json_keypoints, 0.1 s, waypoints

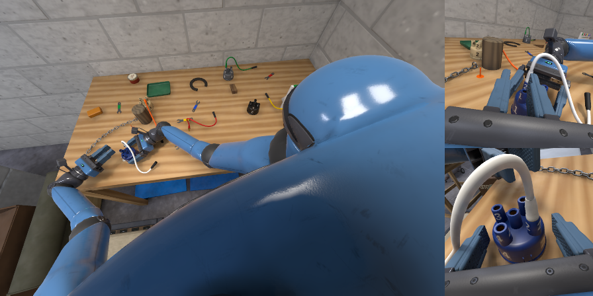R 611 153 30, 15 93 -34, 99 -16 -1, 94. L 635 206 96, 28 -96 -1, -96 -28 0, 27. Base. Camera 80 -37 721, 35 -27 -90, -60 -80 0
{"right": {"points": [592.9, 42.1, 70.9, 554.3, 162.4, 29.9, 666.8, 144.4, 29.3]}, "left": {"points": [602.4, 321.7, 98.0, 613.0, 199.9, 96.4, 657.9, 212.8, 96.4]}, "base": [0.0, 0.0, 0.000]}

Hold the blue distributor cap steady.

{"right": {"points": [589.9, -1.2, 86.0, 551.6, 119.2, 45.1, 664.1, 101.0, 45.0]}, "left": {"points": [609.0, 338.4, 136.5, 619.1, 216.6, 133.9, 664.1, 229.3, 134.0]}, "base": [0.4, 0.3, 0.000]}
